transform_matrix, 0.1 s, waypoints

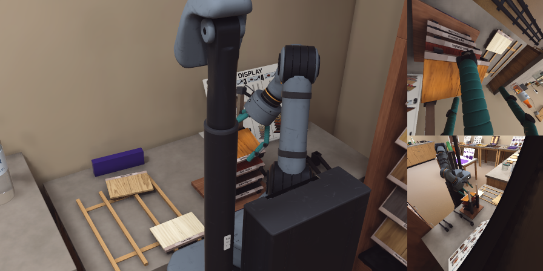R 459 -203 219, 31 46 -83, -90 43 -9, 127. Base. Camera -566 495 1037, 73 -43 -53, -51 -86 0
matrix: -0.320 -0.896 0.307 0.459 -0.774 0.434 0.461 -0.203 -0.547 -0.089 -0.833 0.219; gripper: 0.127
base: 0.000 0.000 0.000

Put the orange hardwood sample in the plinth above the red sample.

matrix: -0.322 -0.895 0.307 0.459 -0.769 0.437 0.466 -0.203 -0.552 -0.086 -0.830 0.219; gripper: 0.128
base: 0.000 0.001 0.000
